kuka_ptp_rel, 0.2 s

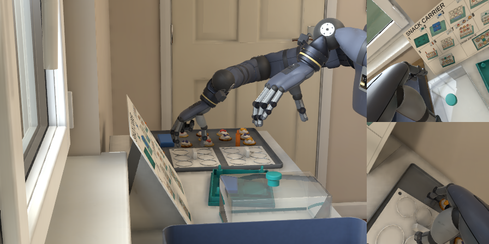R joints 68 41 -74 96 41 -76 66, 627 -194 848, 0 0 -100, 99 -17 0, 61, tips 15 9 125, 24 84 125, 6 85 125, -10 40 66, -22 39 60. L joints 94 69 -73 111 74 -82 42, 534 320 1052, 0 0 -100, -100 0 0, 96, tips 15 12 123, 21 -106 124, 4 -106 125, -13 -107 122, -28 -104 102. Torso joints 627. Base. Camera 1061 1617 1411, -21 -94 -26, -98 22 0

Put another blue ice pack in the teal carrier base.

R: PTP_REL {A1 -0.78, A2 4.88, A3 1.50, A4 -2.13, A5 3.08, A6 5.20, A7 -6.90}
R: GRIP(61.0)
